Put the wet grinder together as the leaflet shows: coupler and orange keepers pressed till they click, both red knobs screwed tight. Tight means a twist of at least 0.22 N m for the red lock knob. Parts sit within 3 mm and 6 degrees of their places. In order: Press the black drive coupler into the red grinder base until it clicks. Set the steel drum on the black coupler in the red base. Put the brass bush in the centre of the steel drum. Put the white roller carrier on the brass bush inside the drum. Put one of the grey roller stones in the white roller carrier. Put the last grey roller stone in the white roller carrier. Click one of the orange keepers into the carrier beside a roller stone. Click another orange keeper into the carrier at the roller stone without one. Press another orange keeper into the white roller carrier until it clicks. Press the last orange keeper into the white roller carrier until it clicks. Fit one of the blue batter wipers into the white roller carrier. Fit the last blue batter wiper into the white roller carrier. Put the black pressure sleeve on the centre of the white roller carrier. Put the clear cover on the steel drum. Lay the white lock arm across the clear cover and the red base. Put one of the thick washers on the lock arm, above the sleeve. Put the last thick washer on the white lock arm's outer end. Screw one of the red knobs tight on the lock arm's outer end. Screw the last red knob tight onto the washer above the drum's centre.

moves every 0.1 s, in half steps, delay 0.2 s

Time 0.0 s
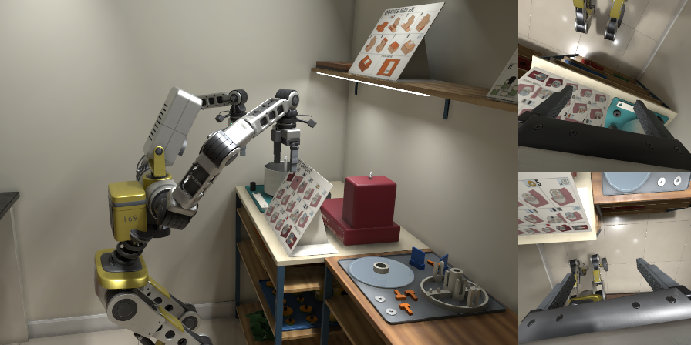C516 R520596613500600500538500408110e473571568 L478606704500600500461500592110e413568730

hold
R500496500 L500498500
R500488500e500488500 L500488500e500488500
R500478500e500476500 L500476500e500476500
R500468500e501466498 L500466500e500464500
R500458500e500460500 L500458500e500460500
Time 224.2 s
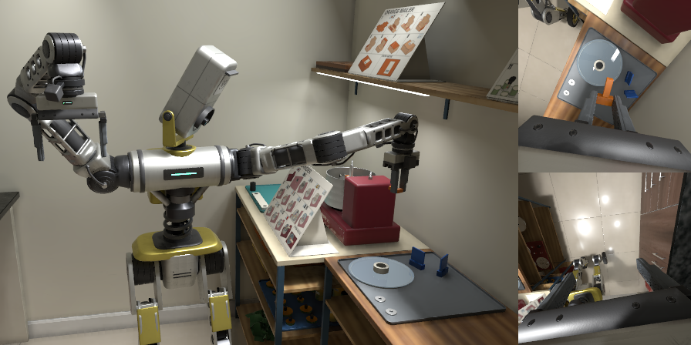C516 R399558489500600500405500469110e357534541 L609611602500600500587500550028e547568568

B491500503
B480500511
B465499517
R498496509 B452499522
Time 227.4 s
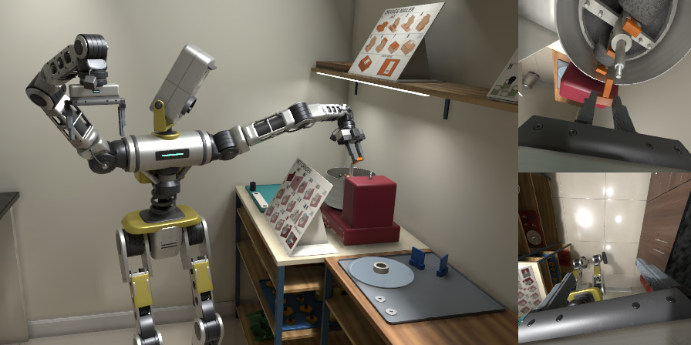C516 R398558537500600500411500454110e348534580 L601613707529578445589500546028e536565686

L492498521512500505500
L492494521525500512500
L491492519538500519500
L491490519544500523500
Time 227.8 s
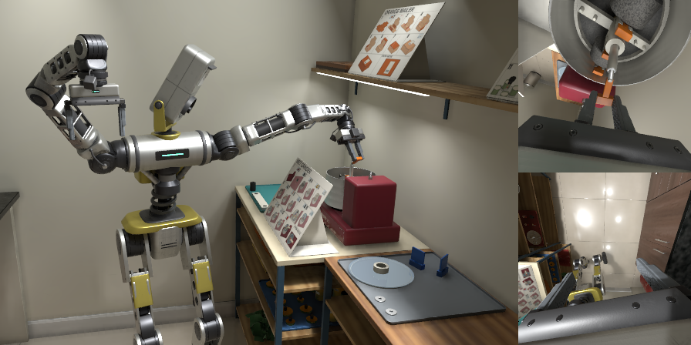C516 R398558537500600500411500454110e348534580 L601612711527581448589500545028e536566686

L489490519546498523500
L489490519544498523500
L489492519542500521500
L493490515536500519500
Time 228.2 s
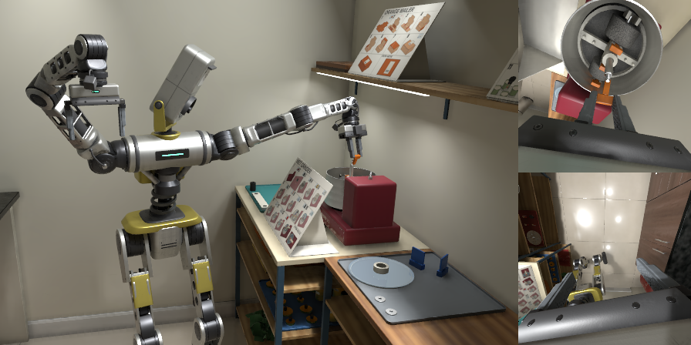C516 R398558537500600500411500454110e348534580 L599610714513596476589500546028e538567680

L497488508527502514500
L498478504517508509500
L498470504506518504500
L496476506500534500500
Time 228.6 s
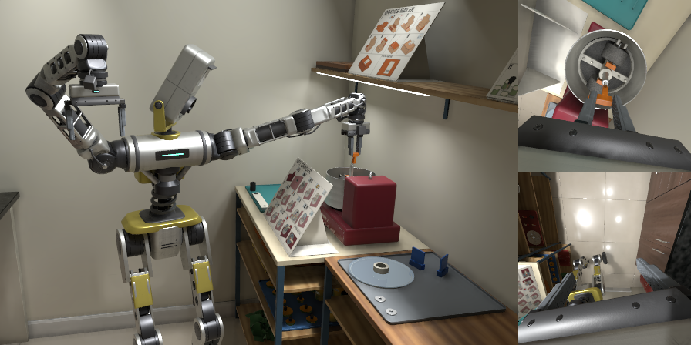C516 R398558537500600500411500454110e349534580 L598608717501600499589500545028e538569679

L497490510500550500500
L499498512500558500500
L499502512500560500500
L497500514500560500500
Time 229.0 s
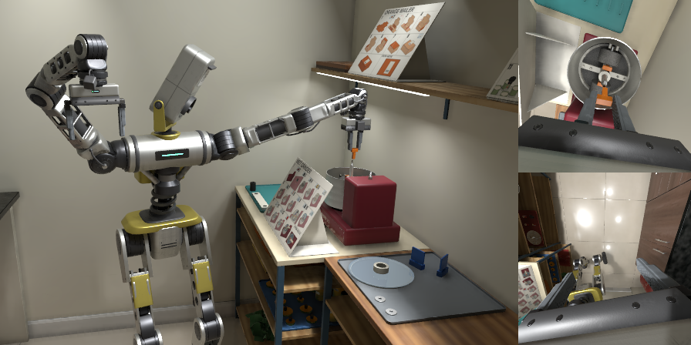C516 R398558537500600500411500454110e348534580 L597604718500600501598500518028e538567682

L495500514500560500500
L497500512500558500500
L497500512500558500500
L497498514500560500500
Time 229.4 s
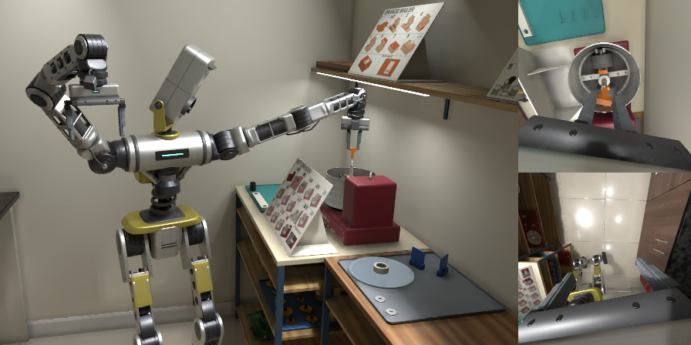C516 R398558537500600500411500454110e349534580 L596604721500600500597500474028e537567684

L497498514500560500500
L497500512500560500500
L497500512500560500500
L495500512500560500500
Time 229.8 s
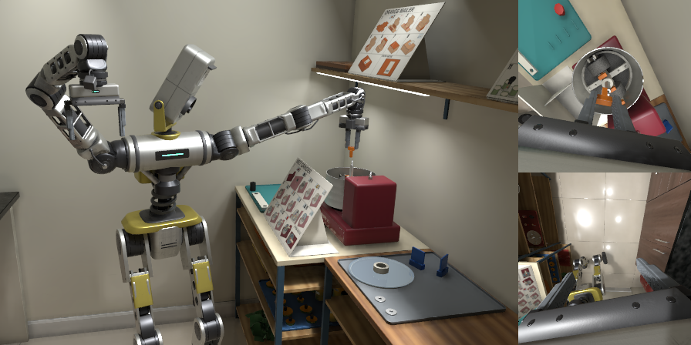C516 R398558537500600500411500454110e348534580 L596604724500600500576500435028e537567687

L495498514500558500500
L497498514500558502500
L497500514500560504500
L495502514502560504500
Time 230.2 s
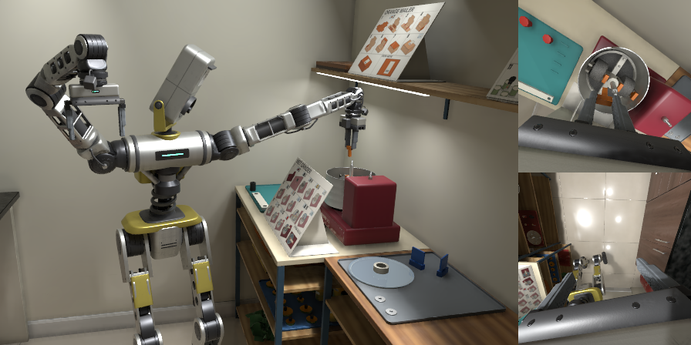C516 R398558537500600500411500454110e348534580 L595604727500600500542500409028e536566690

L495500512502560504500
L495500512504558506500
L497502514504558506500
L497502516502560506500
